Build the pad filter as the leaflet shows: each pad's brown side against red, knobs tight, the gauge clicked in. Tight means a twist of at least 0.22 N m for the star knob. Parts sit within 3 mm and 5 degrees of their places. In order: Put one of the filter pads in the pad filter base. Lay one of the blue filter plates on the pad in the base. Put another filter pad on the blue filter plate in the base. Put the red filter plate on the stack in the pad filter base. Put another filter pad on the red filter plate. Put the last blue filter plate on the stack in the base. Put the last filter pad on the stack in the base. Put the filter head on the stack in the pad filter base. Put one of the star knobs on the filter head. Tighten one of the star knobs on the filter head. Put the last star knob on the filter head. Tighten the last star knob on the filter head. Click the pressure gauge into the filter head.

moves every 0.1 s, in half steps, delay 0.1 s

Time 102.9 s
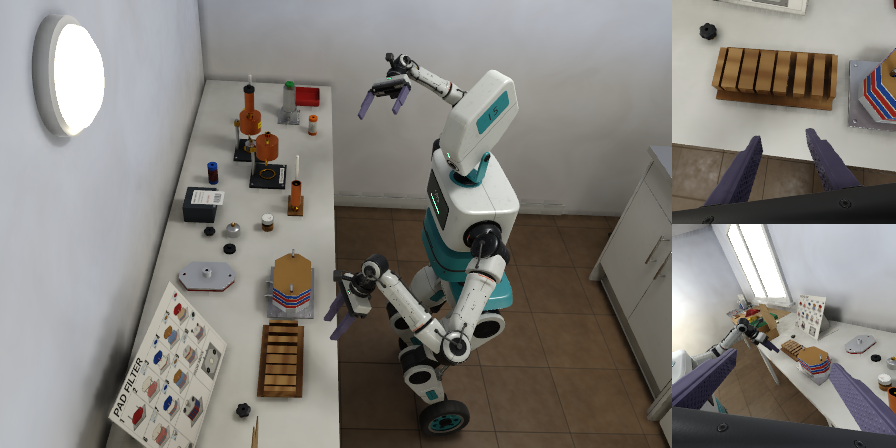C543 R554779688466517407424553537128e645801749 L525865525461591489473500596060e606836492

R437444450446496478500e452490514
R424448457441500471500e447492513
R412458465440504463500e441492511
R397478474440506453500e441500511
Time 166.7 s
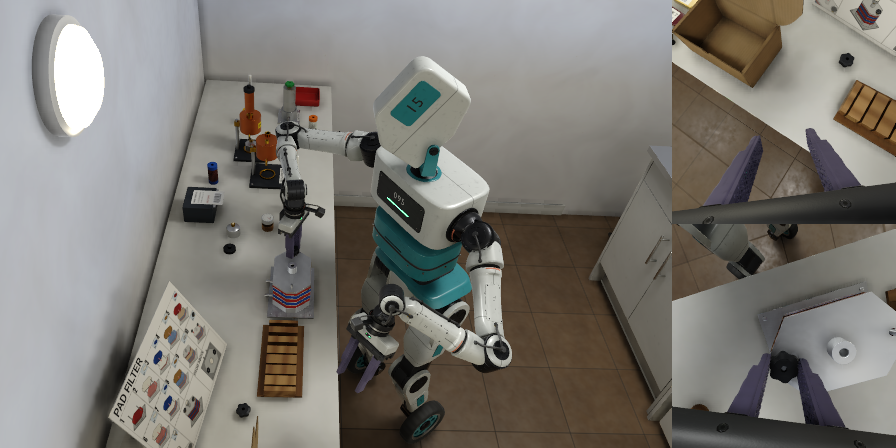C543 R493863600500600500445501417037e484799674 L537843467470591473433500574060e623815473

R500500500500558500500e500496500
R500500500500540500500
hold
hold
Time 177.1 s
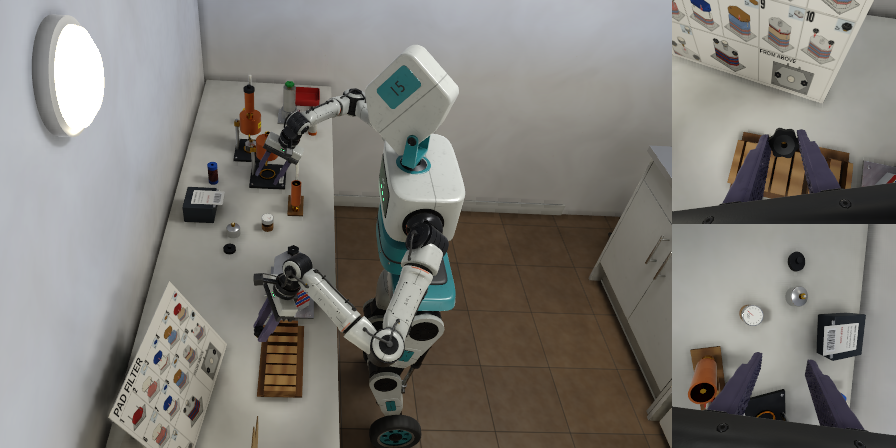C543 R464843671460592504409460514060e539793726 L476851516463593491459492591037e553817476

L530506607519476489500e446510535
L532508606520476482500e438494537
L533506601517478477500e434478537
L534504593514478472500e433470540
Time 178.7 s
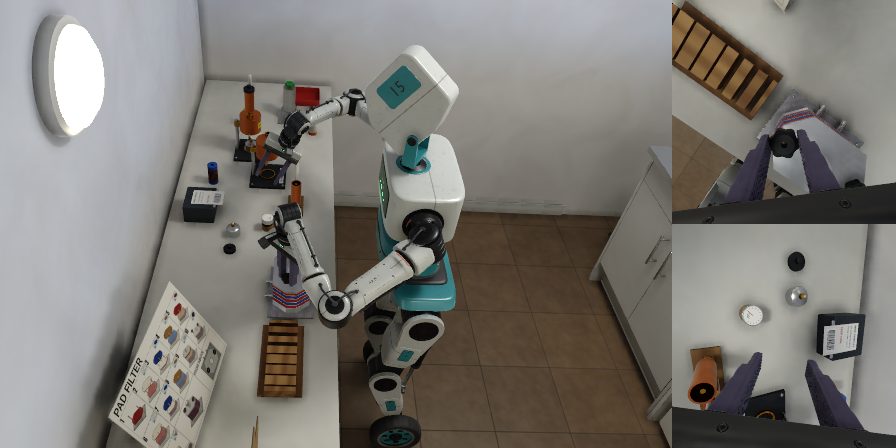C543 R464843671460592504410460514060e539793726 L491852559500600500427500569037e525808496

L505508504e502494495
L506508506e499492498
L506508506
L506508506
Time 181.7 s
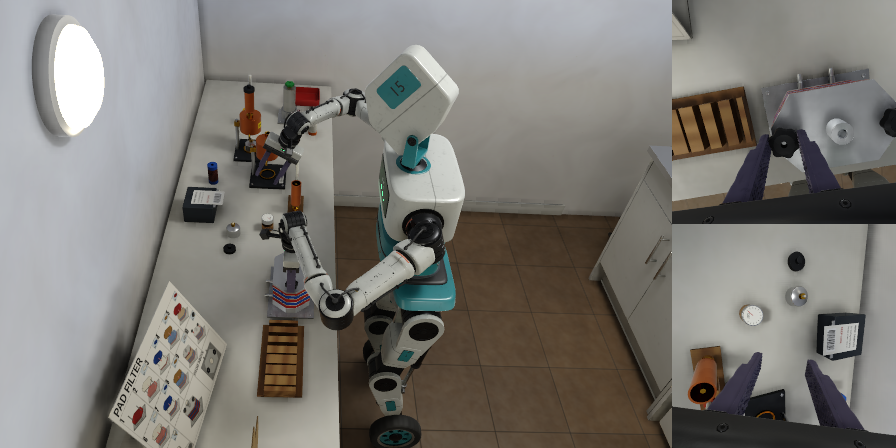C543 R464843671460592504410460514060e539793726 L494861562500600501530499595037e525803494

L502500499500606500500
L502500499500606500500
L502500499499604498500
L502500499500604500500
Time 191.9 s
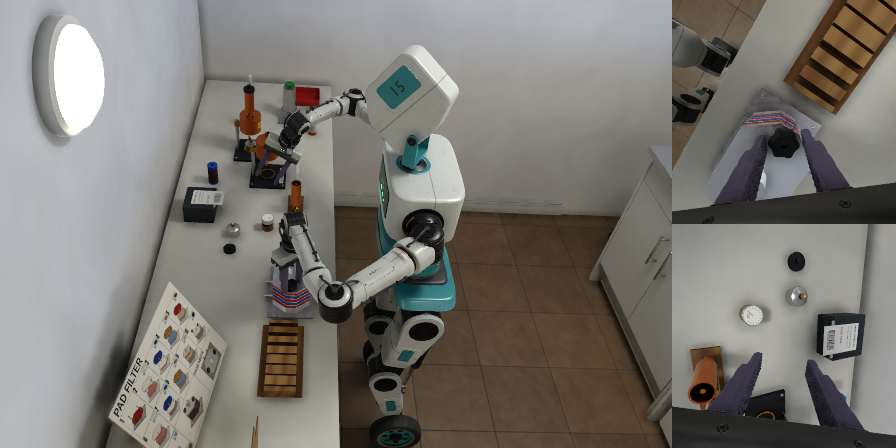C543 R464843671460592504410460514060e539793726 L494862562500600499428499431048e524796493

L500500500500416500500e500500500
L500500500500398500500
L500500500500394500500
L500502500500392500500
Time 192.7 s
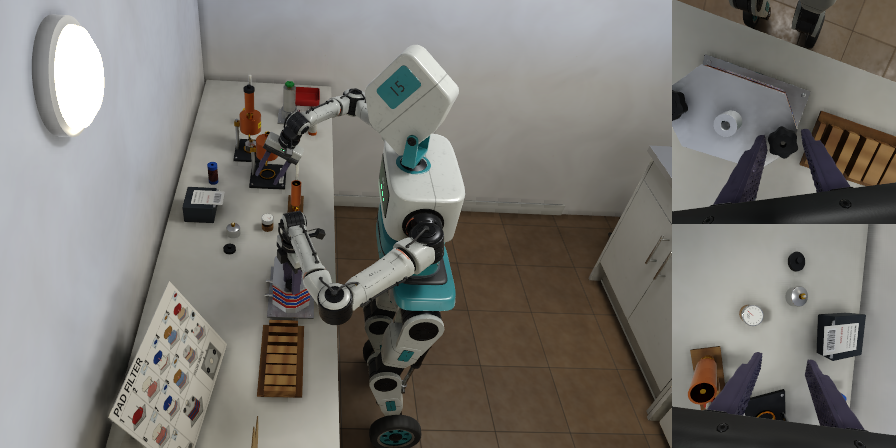C543 R464843671460592504409460514060e539793726 L494862562500600499565499424048e524798493

L500500500500394500500
L500500500500394500500
L500500500500394500500
L501500502500394500500e502506499
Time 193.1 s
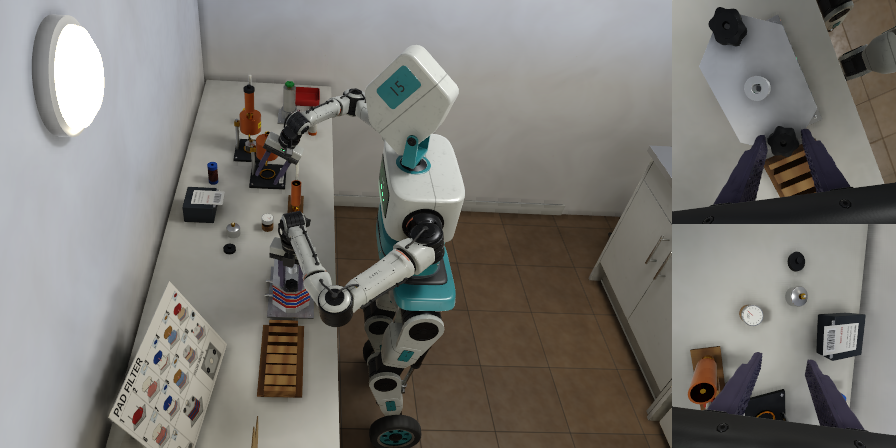C543 R464843671460592504410460514060e539793726 L494862562500600500600500494048e525801494

L501500502500394500500
L498500501500394500500
L500500500500394500500
L500500500500394500500e502504499
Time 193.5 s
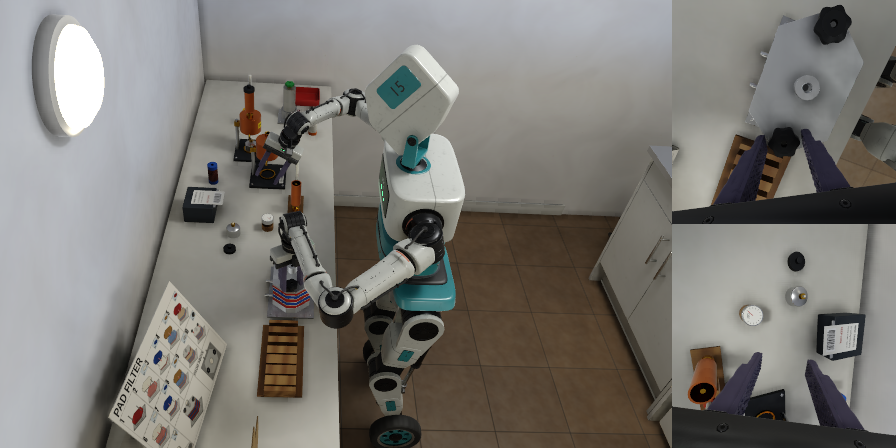C543 R464843671460592504410460514060e539793726 L494862562500600500573500568048e525803494

L500500500502394499500
L500500500502394499500
L500500500500394500500
L500500500500394500500
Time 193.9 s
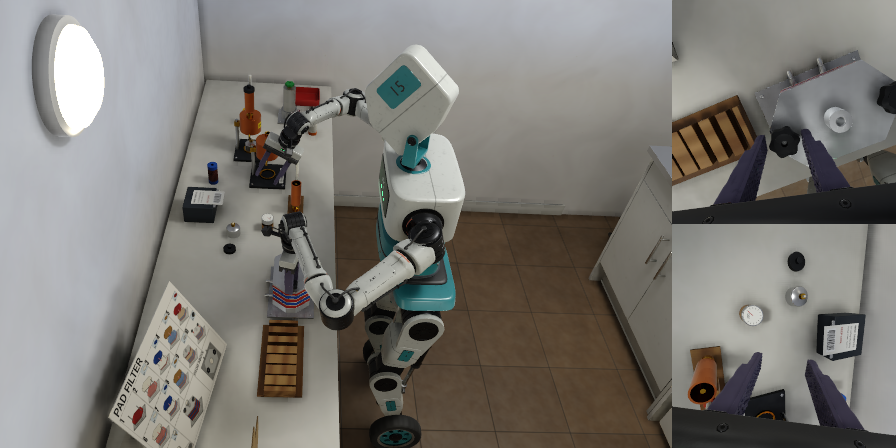C543 R464843671460592504410460514060e539793726 L494862562500600501502499600048e525805494

L500500500500394500500e499504503
L500502500500394500500
L500500500500394500500
L500500500502394499500
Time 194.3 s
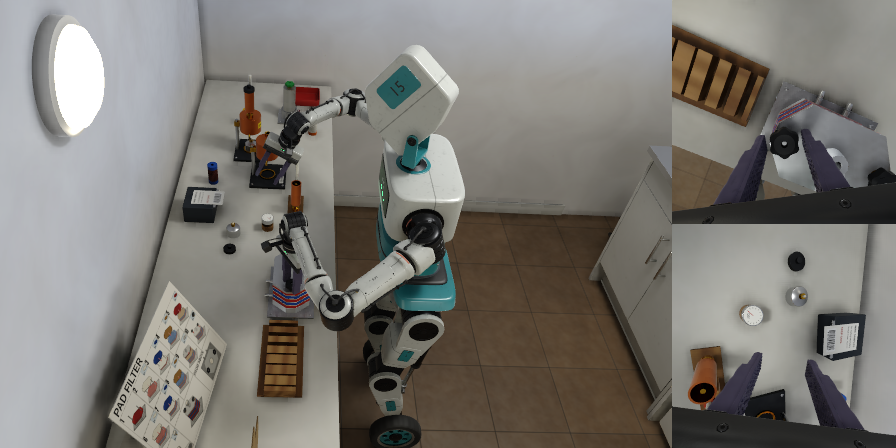C543 R464843671460592504409460514060e539793726 L494862562499600500429499571048e525807495

L500500500502400499500
L500500500500438500500
hold
L500500500500498500500
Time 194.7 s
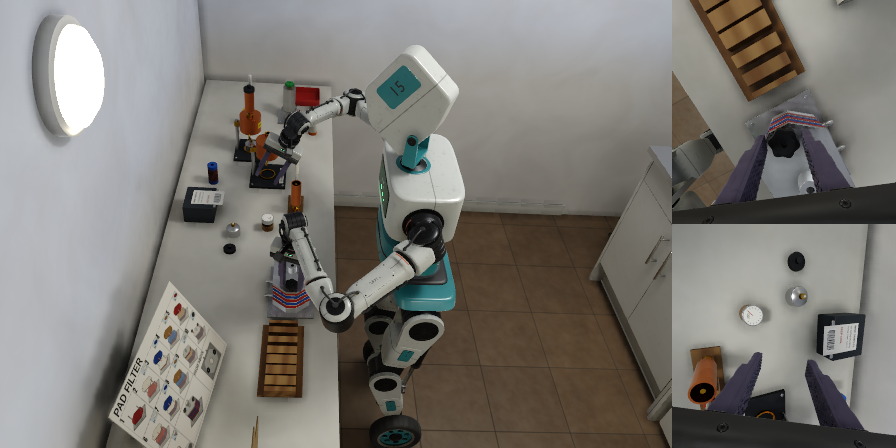C543 R464843671460592504410460514060e539793726 L494862562499600500405499530048e526809495

L500500500500500500460
L500500500500500500460
L500500500500500500460
hold
L500500500500500500463
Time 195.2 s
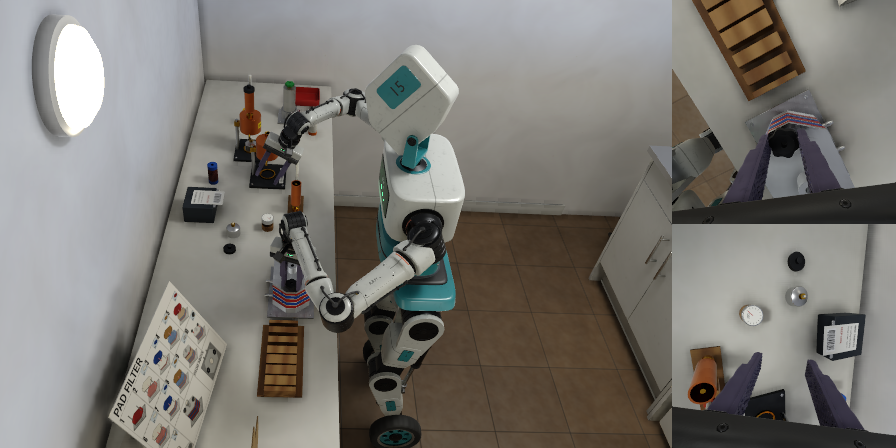C543 R464843671460592504410460514060e539793726 L494862562499600500405499530037e526809495

hold
L500500500500508500500
L500500500500546500500
L500500500500584500500
L500500500500602500500e497482495
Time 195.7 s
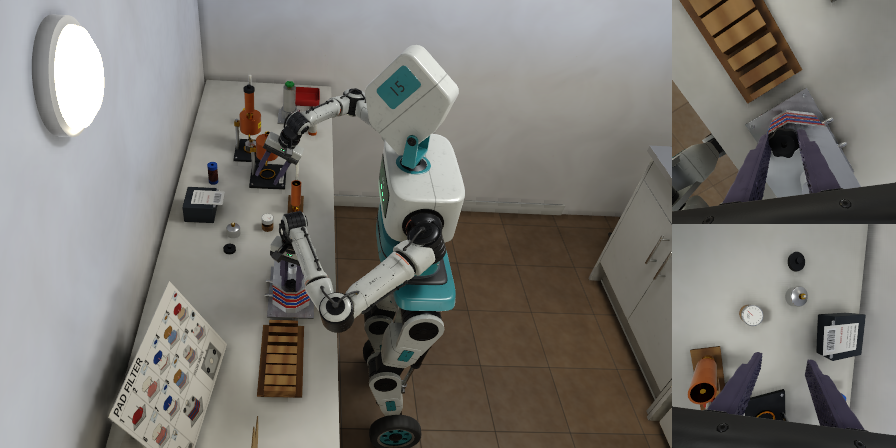C543 R464843671460592504410460514060e539793726 L494862562499600500414499552037e526808495

L500500500500606500500
L500500500500606500500
L500500500500606500500
L502500499500606500500
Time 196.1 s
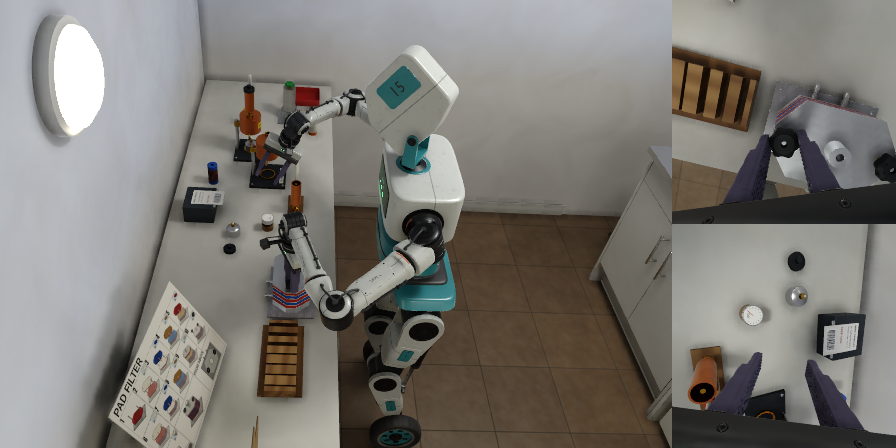C543 R464843671460592504410460514060e539793726 L494862562500600501487499599037e525805494

L502500499500606500500
L502500499500608500500e498484497
L502500499500608500500
L502500499500606500500
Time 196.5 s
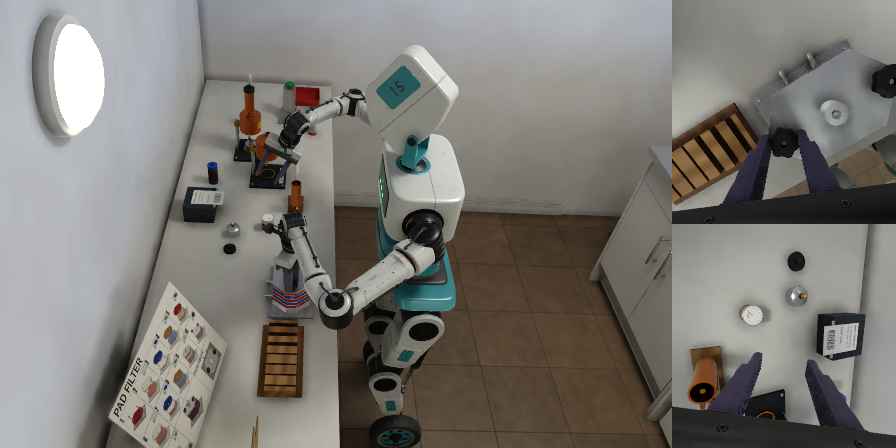C543 R464843671460592504410460514060e539793726 L494862562501600500563499578037e525802494

L502500499500606500500
L501500497500606500500
L501500497500606500500
L501500497500606500500e497484499
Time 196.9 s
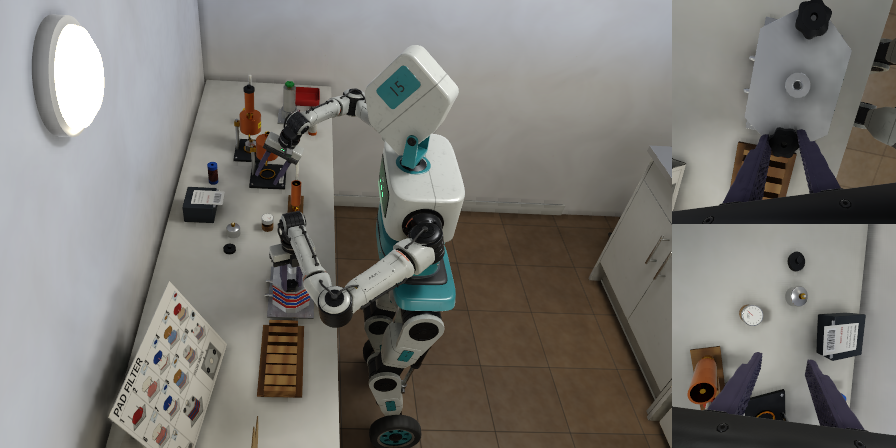C543 R464843671460592504410460514060e539793726 L494862562501600500598499519037e524801494

L501500497500606500500
L501500497500606500500
L501500497500606500500
L501500497500606500500
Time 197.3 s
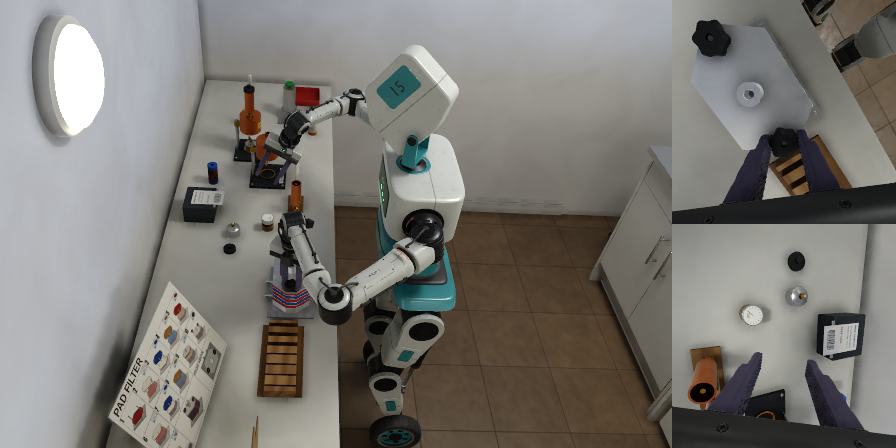C543 R464843671460592504410460514060e539793726 L494862562501600499582499442037e524799494

L499500498500608500500
L499500498500608500500
L499500498500606500500e499488498
L499500498500606500500
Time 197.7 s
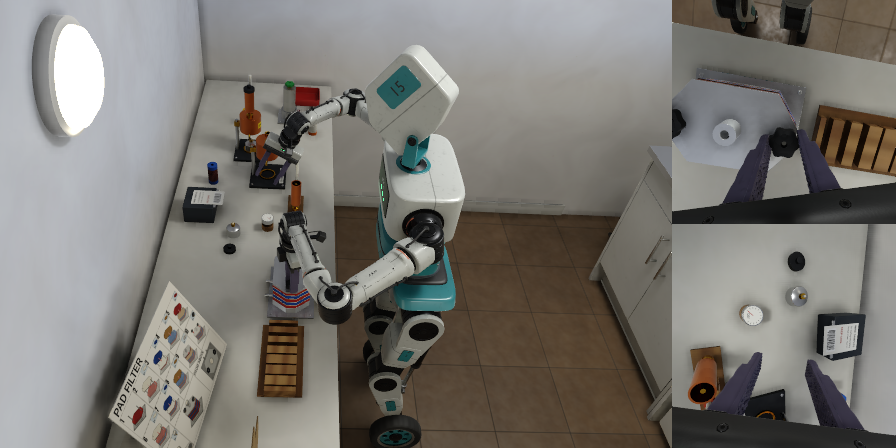C543 R464843671460592504410460514060e539793726 L494862562500600499515499401037e524797494

L499500498500606500500
L499500498500606500500
L499500498500598500500
L499500498500562500500
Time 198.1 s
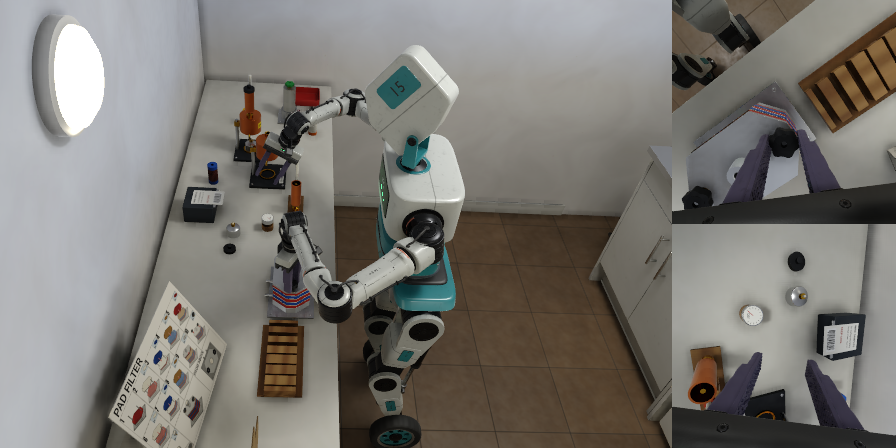C543 R464843671460592504410460514060e539793726 L494862562499600499433499426037e524796493

L499500498500522500500
hold
hold
L499500498500500500511
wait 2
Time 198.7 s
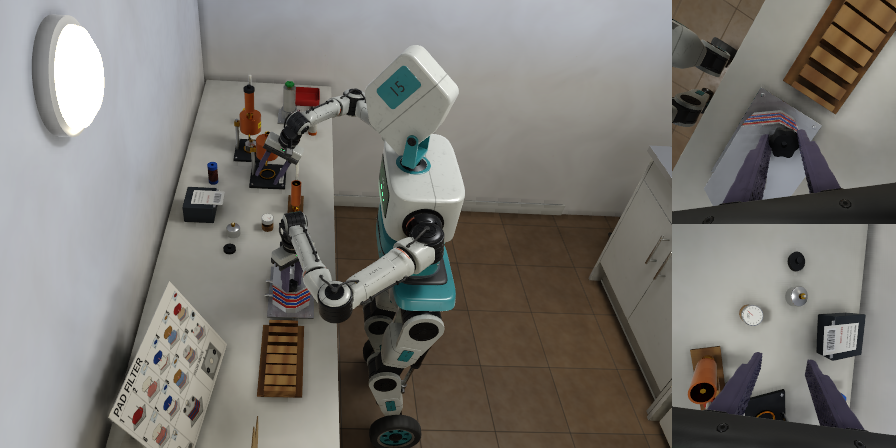C543 R464843671460592504410460514060e539793726 L494862562499600499426499433037e524796493

hold
hold
L501500502
L501500502500474500500
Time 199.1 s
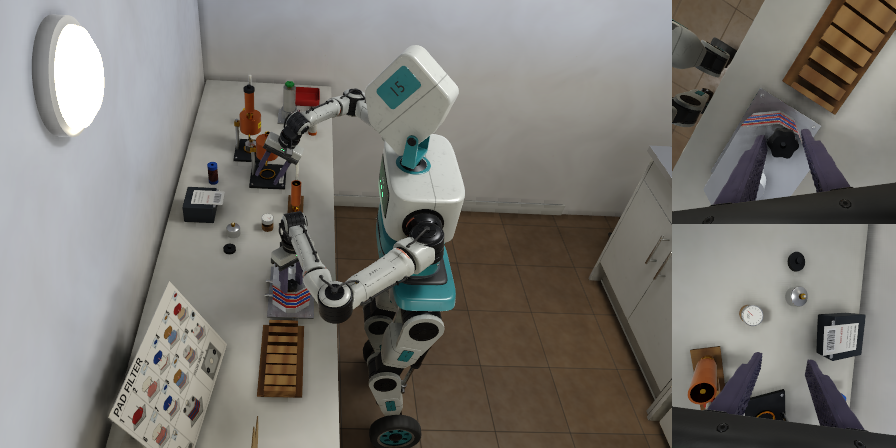C543 R464843671460592504410460514060e539793726 L494862562499600499427499431048e524796493

L500500500500432500500e500500500
L500500500500404500500
L500500500500396500500
L500502500500394500500
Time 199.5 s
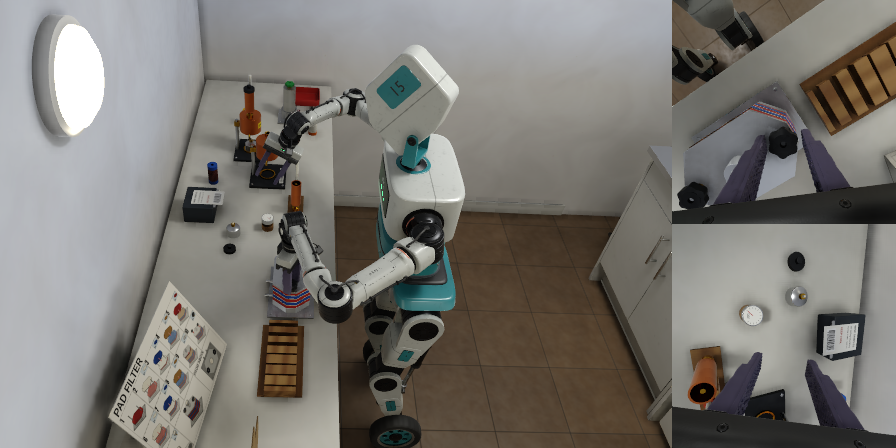C543 R464843671460592504410460514060e539793726 L494862562500600499480499402048e524797493

L500502500500394500500e500504500
L500500500500394500500
L500498500500394500500
L500500500500394500500
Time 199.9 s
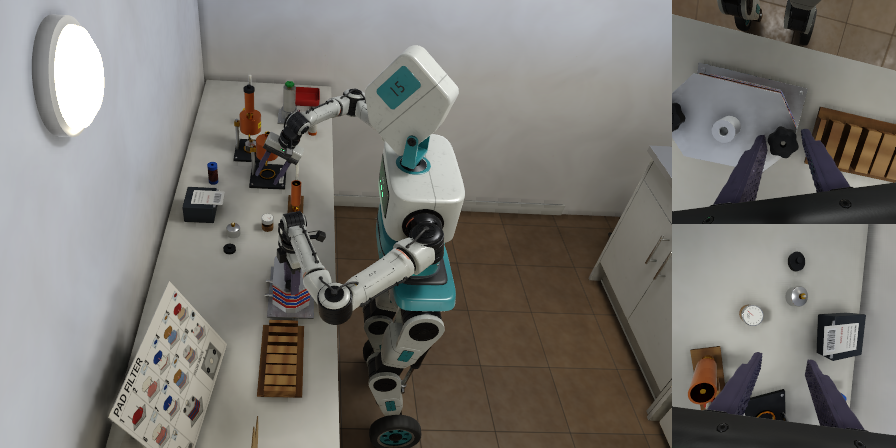C543 R464843671460592504410460514060e539793726 L494862562500600499557499418048e524798493

L501500502500394500500
L501500502500394500500
L500500500500394500500e502502499
L500500500500394500500
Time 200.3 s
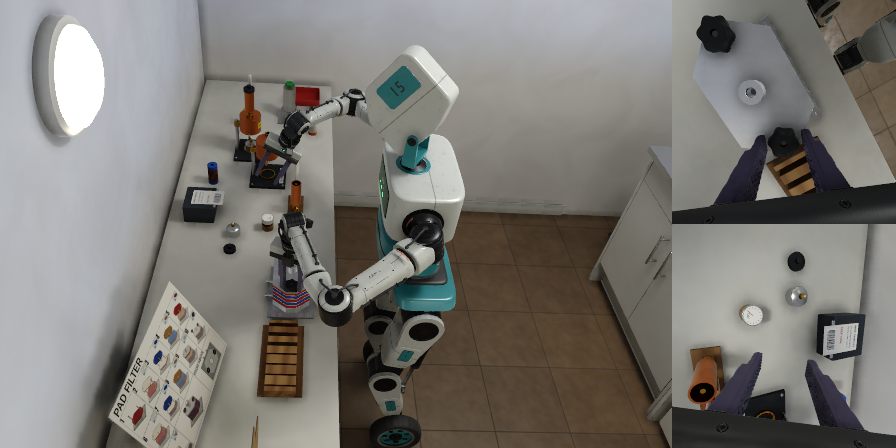C543 R464843671460592504410460514060e539793726 L494862562500600500599499484048e524800494

L500500500500394500500
L500500500500394500500
L500500500500394500500
L500500500500394500500e502506499
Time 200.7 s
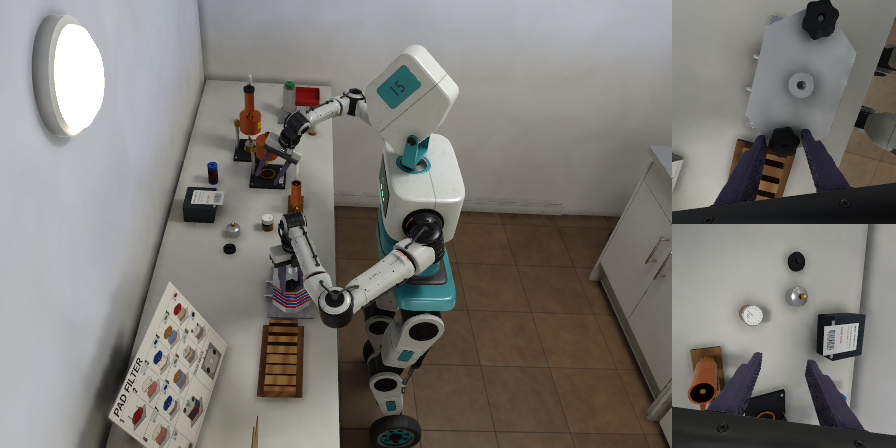C543 R464843671460592504409460514060e539793726 L494862562500600500580500560048e525802494

L500500500500394500500
L500500500502394499500
L501500502502394499500
L500500500500394500500
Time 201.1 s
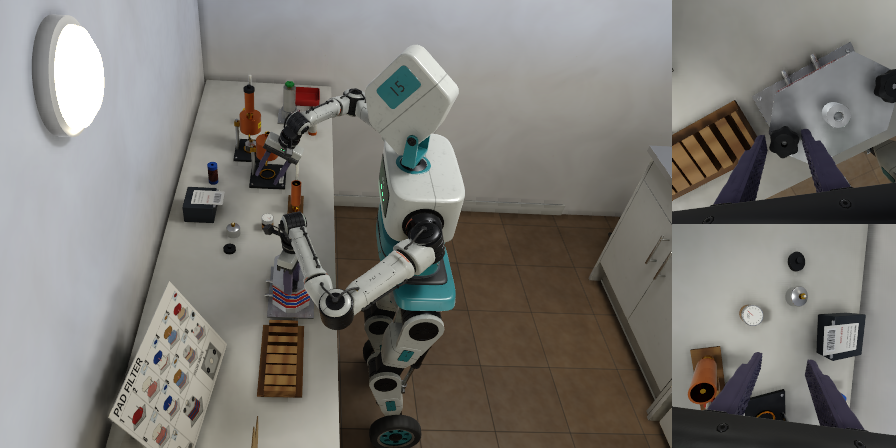C543 R464843671460592504409460514060e539793726 L494862562500600501512499599048e525804494

L500500500500394500500e501506502
L500500500500394500500
L500500500500394500500
L500502500500394500500
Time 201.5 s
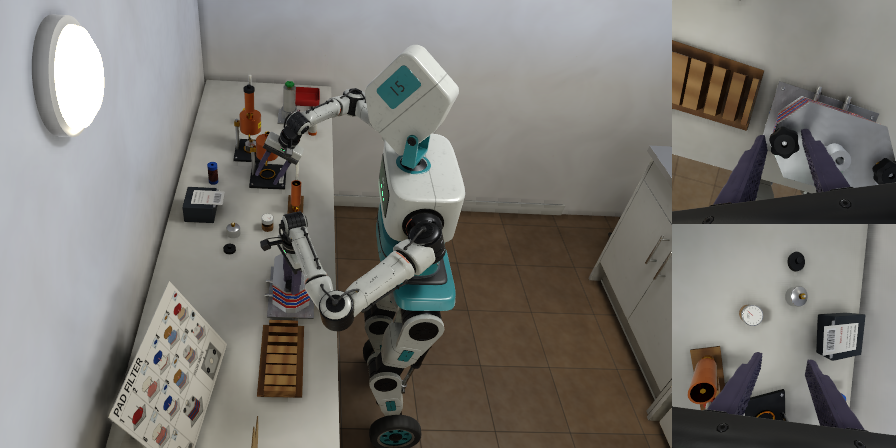C543 R464843671460592504410460514060e539793726 L494862562499600500437499578048e526807495

L499500498500394500500
L500500500500418500500e501508502
L500500500500460500500
L500500500
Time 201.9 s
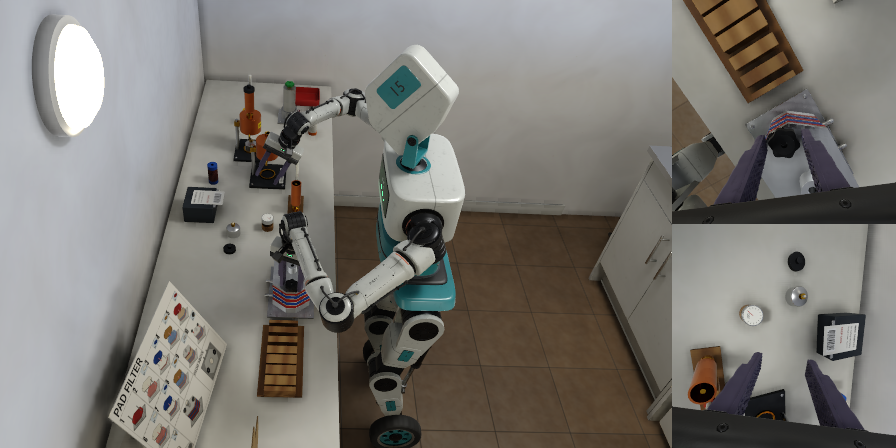C543 R464843671460592504409460514060e539793726 L494862562499600500405499531048e526809495

hold
L500500500500500500460
L500500500500500500460
L500500500500500500460
L500500500500500500460
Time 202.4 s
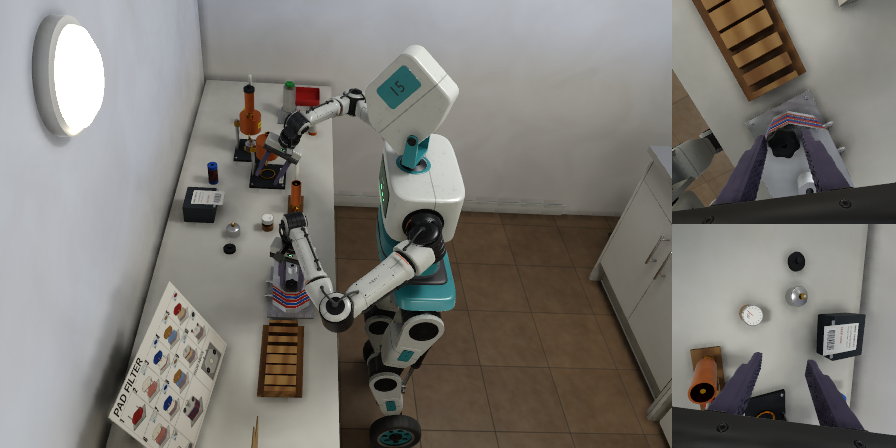C543 R464843671460592504410460514060e539793726 L494862562499600500405499530037e526809495

L500500500500500500490
L500500500500502500490
L500500500500526500490
L500500500500566500500
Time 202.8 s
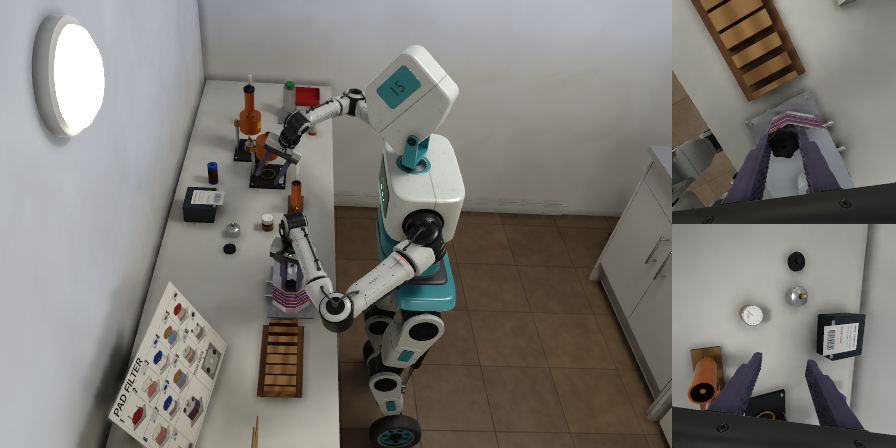C543 R464843671460592504410460514060e539793726 L494862562499600500410499544037e526808495

L500500500500596500500
L500500500500604500500e499484494
L500500500500606500500
L502500499500606500500
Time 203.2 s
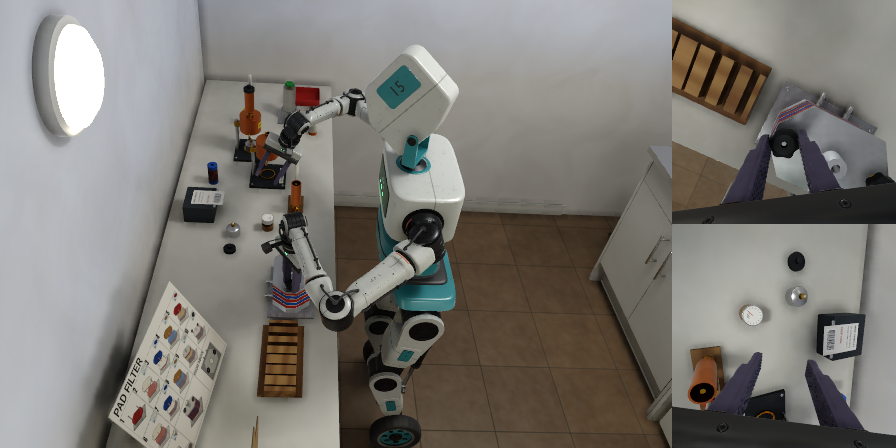C543 R464843671460592504410460514060e539793726 L494862562500600500458499591037e525806494

L502500499500606500500
L502500499500608500500
L502500499500608500500
L502500499500606500500e498484497
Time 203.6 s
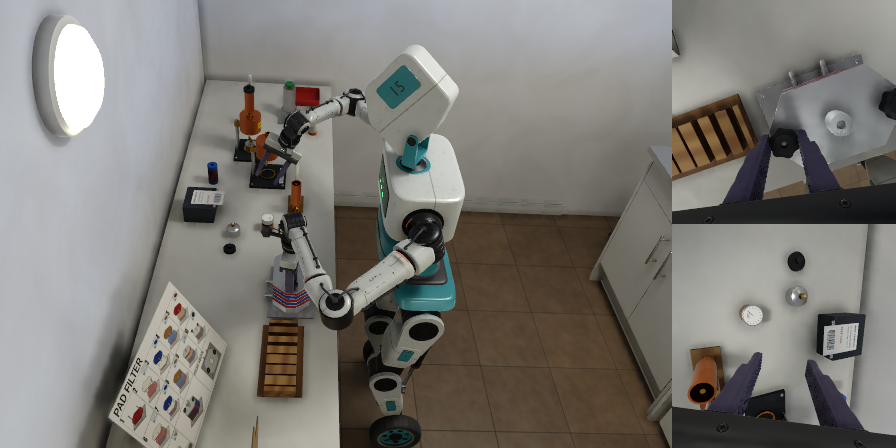C543 R464843671460592504409460514060e539793726 L494862562500600501537499593037e525804494

L502500499500606500500
L502500499500606500500
L501500497500606500500
L501500497500606500500
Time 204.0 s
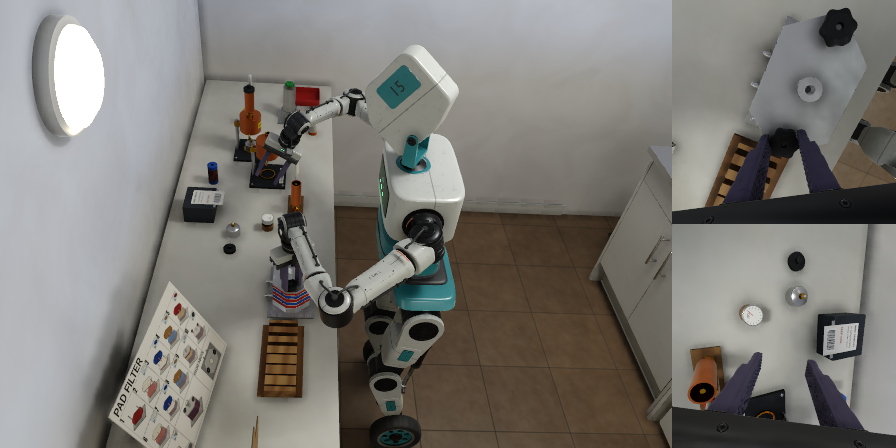C543 R464843671460592504409460514060e539793726 L494862562501600500593499538037e525801494

L501500497500606500500
L501500497500606500500e497486499
L501500497500606500500
L501500497500606500500
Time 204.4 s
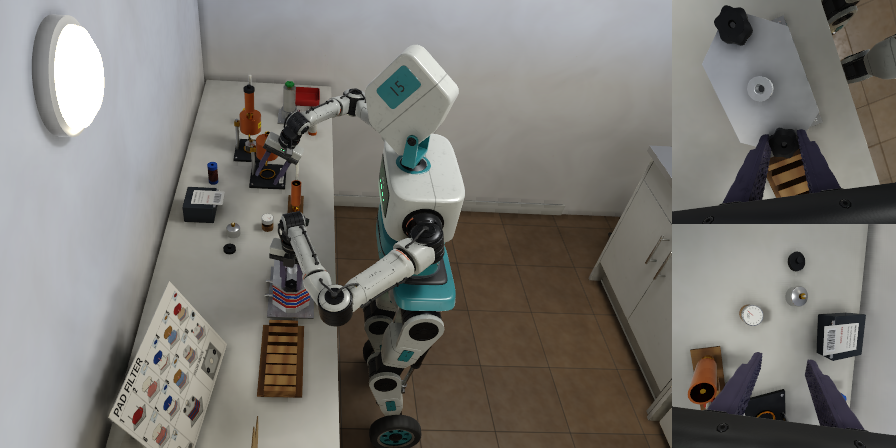C543 R464843671460592504409460514060e539793726 L494862562501600500591499460037e524799494

L501500497500606500500
L499500498500608500500
L499500498500608500500
L499500498500606500500e499488498
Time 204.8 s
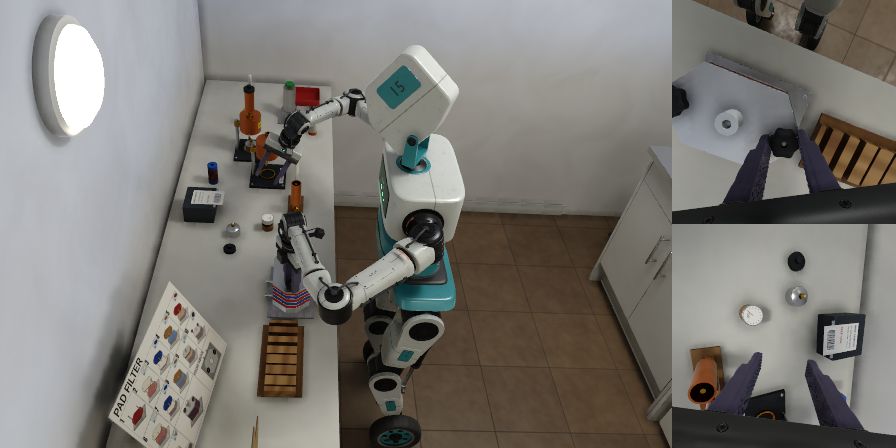C543 R464843671460592504410460514060e539793726 L494862562501600499534499406037e524798494

L499500498500606500500
L499500498501606502500
L499500498501606502500
L499500498500606500500
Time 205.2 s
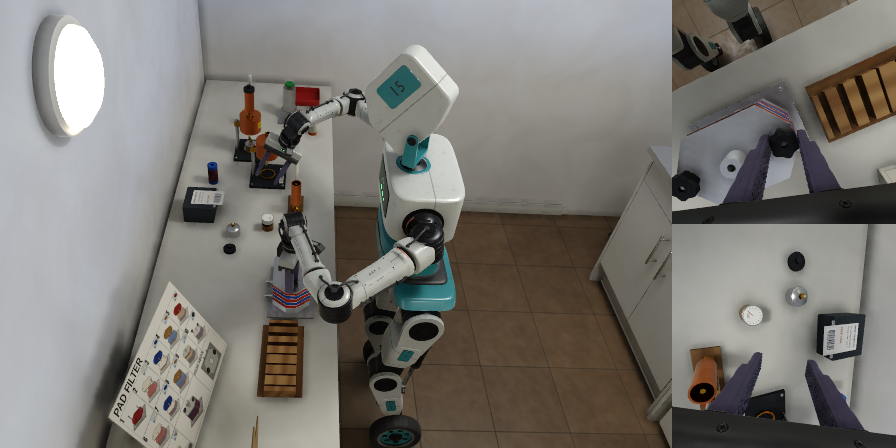C543 R464843671460592504410460514060e539793726 L494863562500600499447499415037e524796493

L499500498500582500500
L499500498500540500500
hold
hold
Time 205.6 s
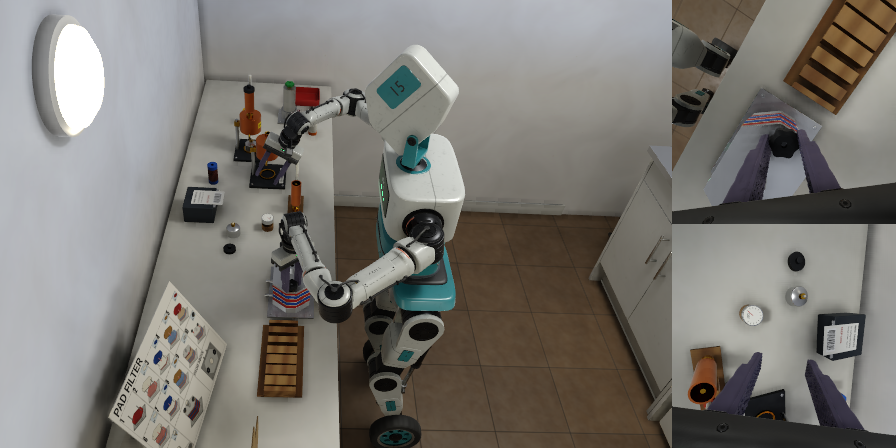C543 R464843671460592504410460514060e539793726 L494863562500600499426499433037e524796493

L500500500500500500511
hold
hold
hold
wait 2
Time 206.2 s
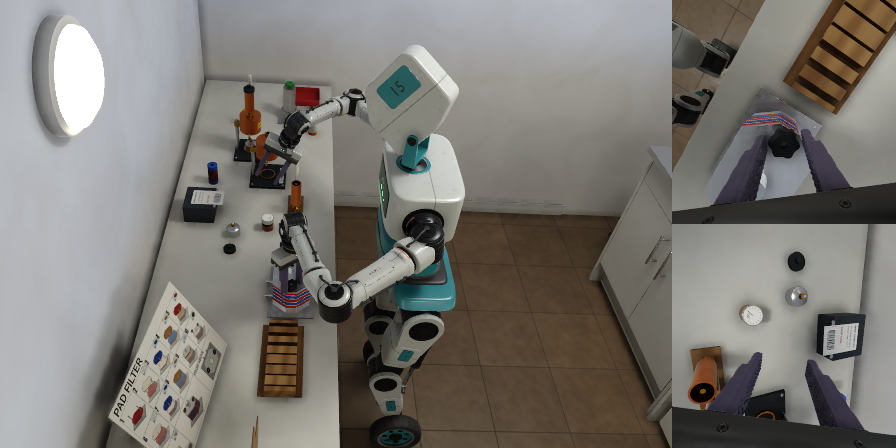C543 R464843671460592504410460514060e539793726 L494863562500600499426499433048e524796493

L500500500500492500500
L500500500500454500500e501496497
L500500500500416500500
L498500501500398500500
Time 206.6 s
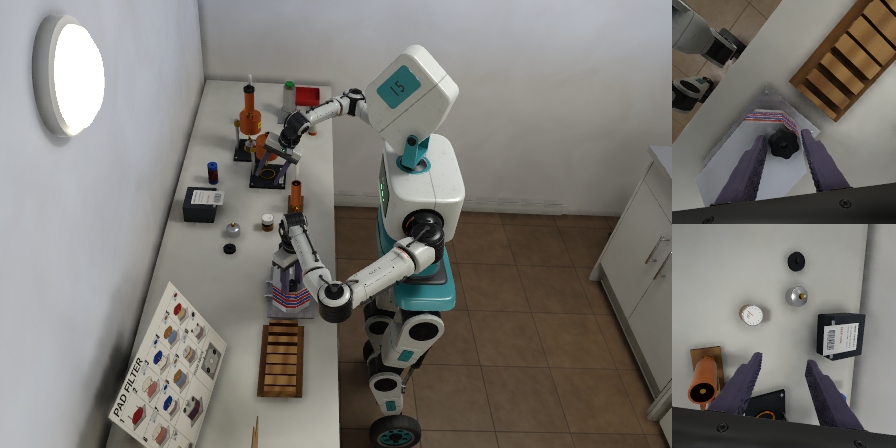C543 R464843671460592504410460514060e539793726 L494863562500600499460499408048e524796493

L500500500500394500500
L500500500500394500500
L500500500500394500500e500502500
L500500500500394500500
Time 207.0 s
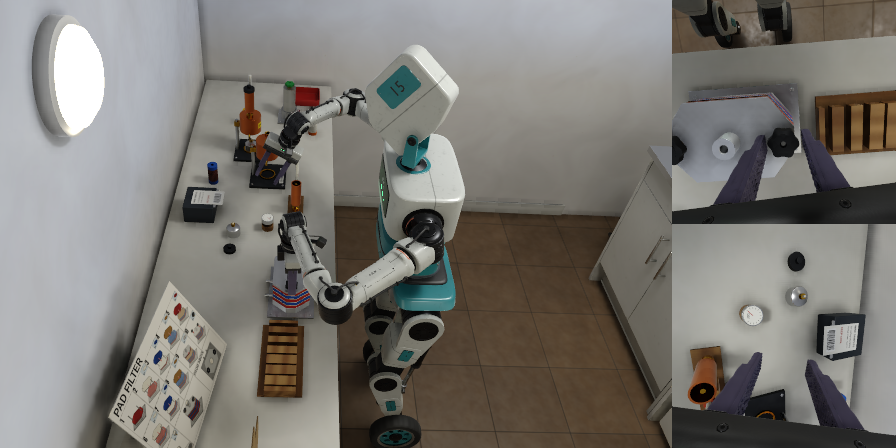C543 R464843671460592504409460514060e539793726 L494863562501600500529499404048e524798494

L500500500500394500500
L500500500500394500500
L500502500500394500500
L500500500500394500500
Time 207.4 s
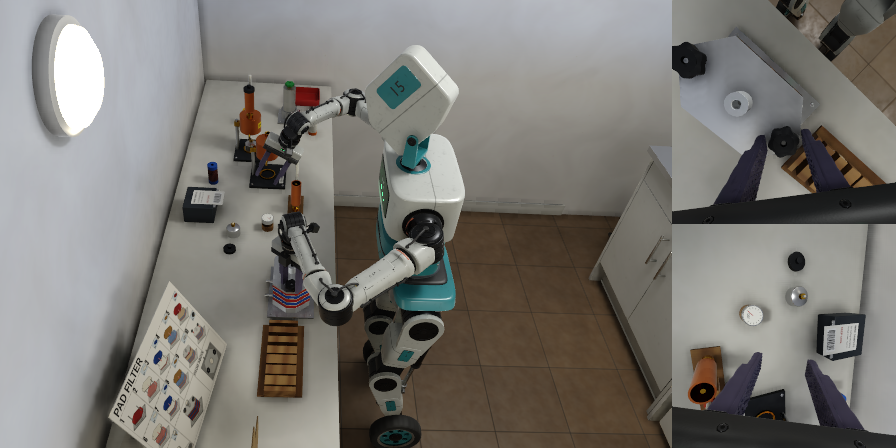C543 R464843671460592504410460514060e539793726 L494863562501600500593500464048e524800493

L500500500500394500500e502504499
L500500500500394500500
L500500500499394498500
L500500500499394498500
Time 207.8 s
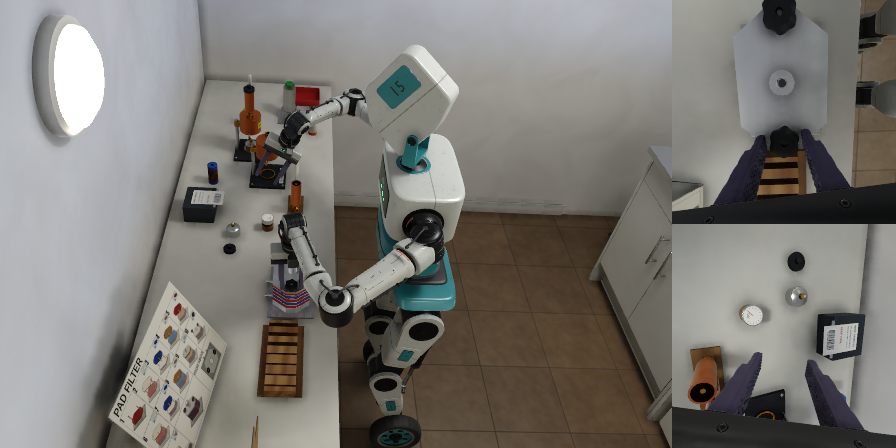C543 R464843671460592504410460514060e539793726 L494863562501600500594499533048e525801494

L500500500500394500500
L501500502500394500500e502506499
L502500499500394500500
L500500500500394500500
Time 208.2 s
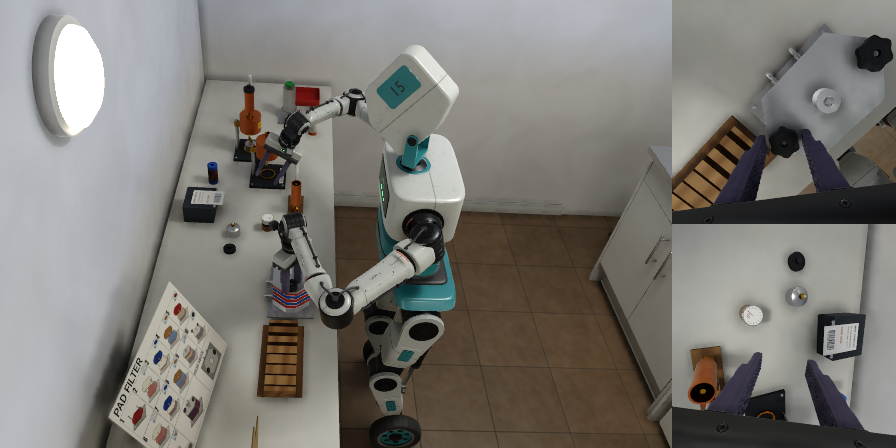C543 R464843671460592504409460514060e539793726 L494863562500600500532500595048e525803494

L500500500500394500500
L498500501500394500500
L500500500500394500500e501506502
L500500500500394500500
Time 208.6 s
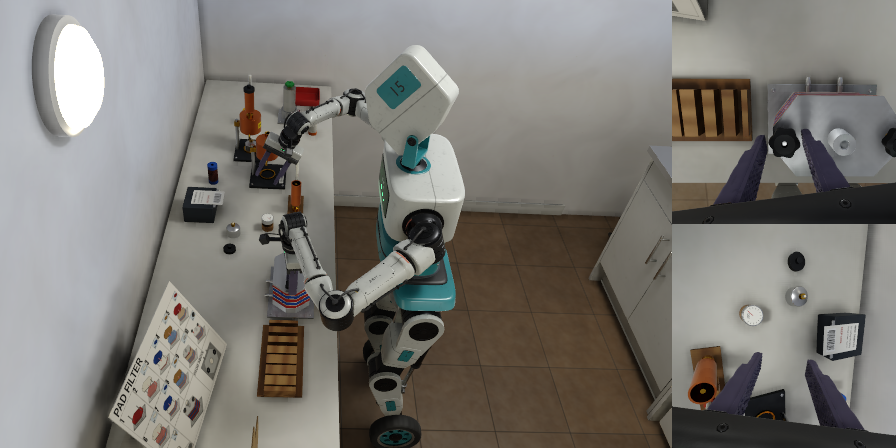C543 R464843671460592504410460514060e539793726 L494862562500600500454500589048e525806494

L500502500500394500500
L500502500502394499500
L500500500500400500500
L502500499500438500500
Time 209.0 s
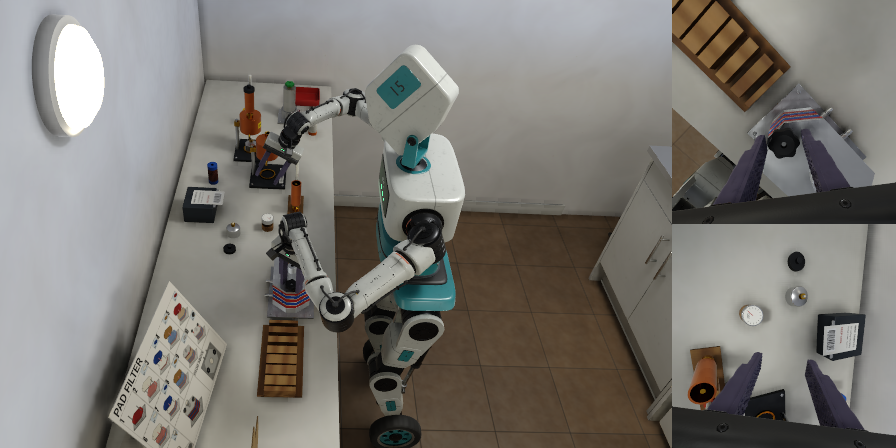C543 R464843671460592504410460514060e539793726 L494863562500600500406500534048e526809495

L500498500501478502500
hold
L500500500500500500460
L500502500500502500460
L500500500500502500460
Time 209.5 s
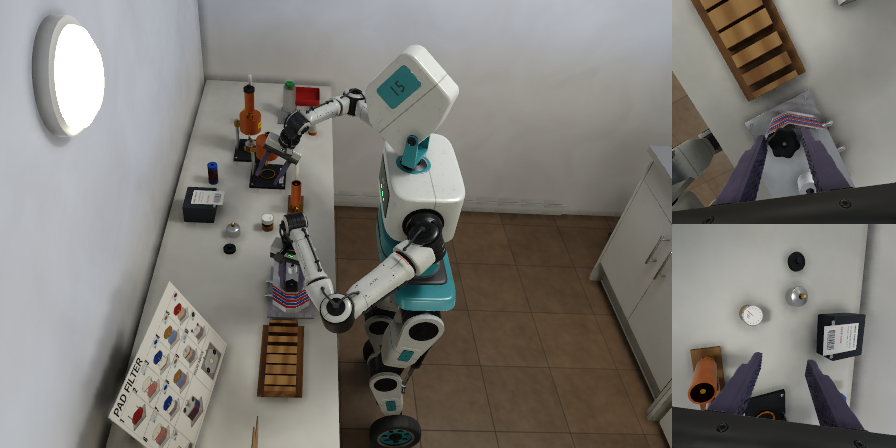C543 R464843671460592504410460514060e539793726 L494863562499600500405499531048e526809495

L500500500
L500500500500500500460
L500500500500500500490
L500500500500506500490
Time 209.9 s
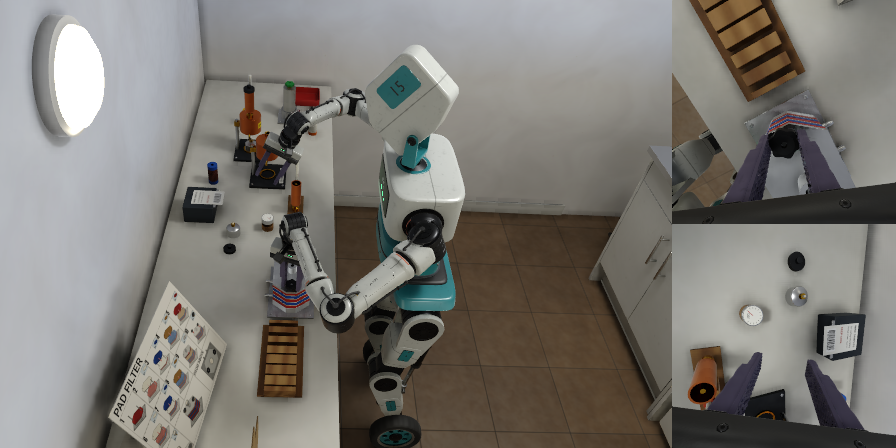C543 R464843671460592504410460514060e539793726 L494863562499600500405499531037e526809495

L500500500500542500490e496486497
L500500500500580500500
L500500500500598500500
L500500500500600500500
